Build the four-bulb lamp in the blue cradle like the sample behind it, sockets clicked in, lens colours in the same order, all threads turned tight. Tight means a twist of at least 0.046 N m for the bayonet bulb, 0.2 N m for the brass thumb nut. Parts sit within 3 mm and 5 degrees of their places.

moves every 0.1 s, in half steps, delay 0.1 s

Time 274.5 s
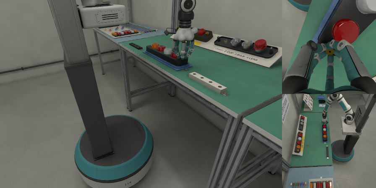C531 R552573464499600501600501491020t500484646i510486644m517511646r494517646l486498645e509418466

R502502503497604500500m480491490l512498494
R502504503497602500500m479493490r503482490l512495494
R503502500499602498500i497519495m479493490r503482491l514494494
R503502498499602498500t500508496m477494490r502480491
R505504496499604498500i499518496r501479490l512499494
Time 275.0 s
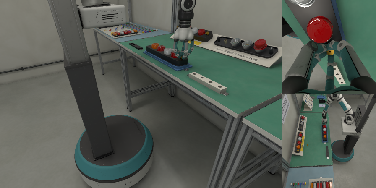C531 R551572465499600500550501413020t500486645i509488643m518510646r494518647l487495645e509418467

R503504498499604498500
R505504496499604498500i501518497m475496490r505482490
R502504493499604498500i495509496r512485489l510502495
R499506493500602500500t501505497i492505495m479499492r514491492l508503496
R497508492500602500500i490502494r515494493l509503495
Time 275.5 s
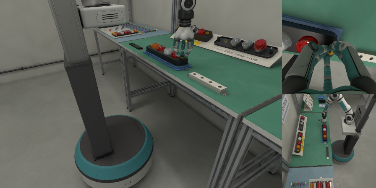C531 R552572466500600500466500406015t500489644i512492643m516505644r486510645l488494644e509417467

R498508494500604500500t501500500i495501498m484505498r510497497l504500499
R498508494500604500500t500499500i500506499m489504499r505496497l503501498
R496510495498602501500
R495510496498594501500
R495508496500560500500l505497499
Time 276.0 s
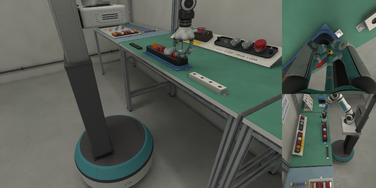C531 R552572465500600500402500481016t500487644i513491644m517504644r493516645l485500644e509417467

R496510498500522500500t500501500m490503499r500493498l506495499
Rm490504499r499492498l506493499
R496508498
Ri499504499m496500499r500495498l505495499
R496506498i500501500m498500500r500498500l502499500
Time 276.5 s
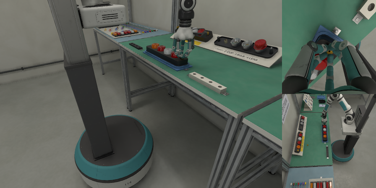C531 R552572465500600501400500490016t500487644i513491644m516506644r493516645l485500644e509417467

R496502498498498501500t500500499i499500500m501498499r500501500l500501500
R498496497498484501500t500499500i500500499m501499499r499501500l499500500
R498492497500464500500t500499500i501500500r499501500l498500500
R497494500500436500500t500499500m501501500r499502500
R497496500500412500500t500498500i501500500m502501500l498500500
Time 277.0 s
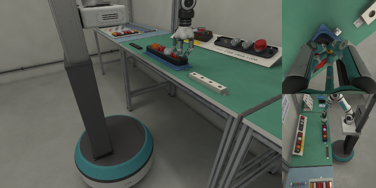C531 R552571465500600500404500471018t500485644i514491644m517505643r493517646l484501644e508417467

R499498498500402500500t500496501i503501501m499506501r497501500l497497501
R499498498500402500500t500495502i504502502m497508502r496500501l497495502
R499498498500402500500t500496502i505502502m496509503l497494502
R499498498502400499500t500497502m497507502
R499500498502400499500t500498501r498500500
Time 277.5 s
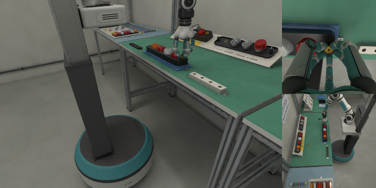C531 R552571465500600500466500406025t500480646i518493646m514514646r489518646l480495646e508416467

R497500500500400500500
R498498501500400500500i501500501r499500500
R498498501500402500500l500499500
R499500498500402500500
R499500498500400500500
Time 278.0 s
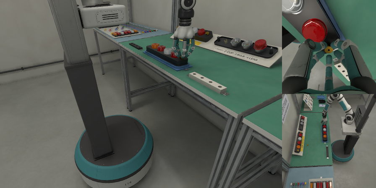C531 R552571465500600500565500424027t500479647i520493647m513517646r487518646l480494646e508416467

R499498498500400500500
R497498500500400500500
R497498500500400500500
R499498498500402500500
R499500498500402500500
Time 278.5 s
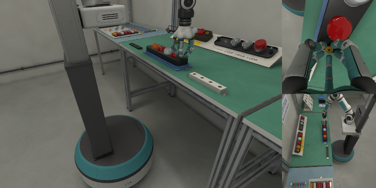C531 R552571465500600500600500509027t500479647i520493647m513517646r487518646l480493646e508416467

R498500501500400500500
R498498501500400500500
R499498498500400500500
R499498498500400500500
R499498498500408500500
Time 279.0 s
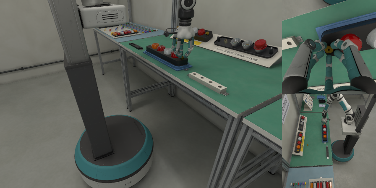C531 R552571465500600500558500581027t500479647i520493647m513517646r487518646l480493646e508416467

R499498498500444500500
R499500498500480500500
hold
Rm500501500
R498500501499504498500t500502500i498501500m499500500r501499500l501500500
